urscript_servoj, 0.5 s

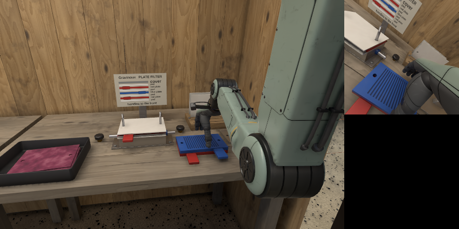R joints 69 -3 105 5 -66 -7, 282 -436 878, 0 0 -100, 46 -89 0, 115, tips 19 -18 145, 27 131 146, 5 131 147, -16 131 143. Torso joints 763. Base. Camera 158 280 1261, 32 -87 -37, -94 -35 0
servoj([1.2089, -0.0471, 1.8393, 0.0820, -1.1515, -0.1270])
rq_move(0)
set_thumb([0.019, -0.018, 0.145])
set_index([0.027, 0.131, 0.146])
set_middle([0.005, 0.131, 0.147])
set_ring([-0.016, 0.131, 0.143])
set_torso([0.763])
set_base([0.000, 0.000, 0.0000])

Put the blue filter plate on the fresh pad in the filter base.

servoj([1.2038, -0.0559, 1.7654, 0.0794, -1.0583, -0.1296])
set_index([0.027, 0.130, 0.146])
set_base([0.000, 0.000, -0.0001])
